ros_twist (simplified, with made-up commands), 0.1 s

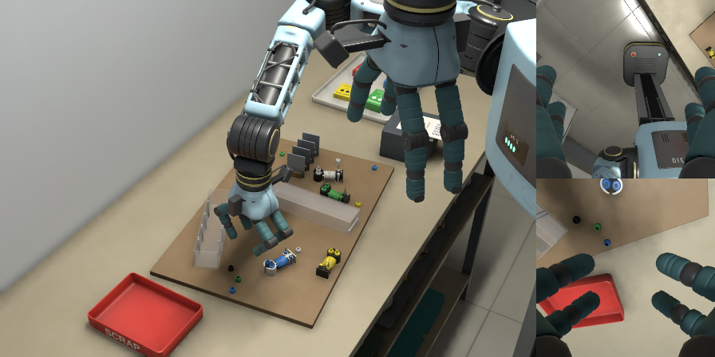R 485 -224 141, 4 3 -100, -46 89 0, 44, tips 19 -30 114, 19 30 114, -19 30 114, -19 -30 114. L 463 197 634, 0 0 -100, 0 -100 0, 112, tips 19 66 131, 19 -66 131, -19 -66 131, -19 66 131. Base. Camera 766 705 1040, -25 -75 -61, -95 32 0

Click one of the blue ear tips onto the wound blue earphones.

right_twist: {linear: {x: 0.003, y: -0.002, z: -0.010}, angular: {x: 0.02, y: 0.02, z: 0.01}}
right_gripper: {position: 0.044}
right_thumb: {thumb_x: 0.000, thumb_y: 0.000, thumb_z: 0.000}
right_index: {index_x: 0.000, index_y: 0.000, index_z: 0.000}
right_middle: {middle_x: 0.000, middle_y: 0.000, middle_z: 0.000}
right_ring: {ring_x: 0.000, ring_y: 0.000, ring_z: 0.000}
left_twist: {linear: {x: 0.000, y: 0.000, z: 0.000}, angular: {x: 0.00, y: 0.00, z: 0.00}}
left_gripper: {position: 0.112}
left_thumb: {thumb_x: 0.000, thumb_y: 0.000, thumb_z: 0.000}
left_index: {index_x: 0.000, index_y: 0.000, index_z: 0.000}
left_middle: {middle_x: 0.000, middle_y: 0.000, middle_z: 0.000}
left_ring: {ring_x: 0.000, ring_y: 0.000, ring_z: 0.000}
cmd_vel: {linear: {x: 0.000, y: 0.000}, angular: {z: 0.00}}
